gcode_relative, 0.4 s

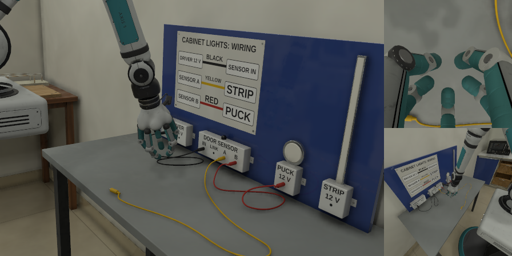R 517 -44 909, 30 0 -95, -45 -88 -14, 36, tips 0 -26 147, 25 -8 147, 15 21 146, -16 21 147, -25 -8 147. Base. Camera -113 -912 1301, 62 73 -29, 77 -64 5

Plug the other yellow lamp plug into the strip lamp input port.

G91 G1 X-53.6 Y7.8 Z-4.2 A7.5 B6.6 C18.8 S36.7
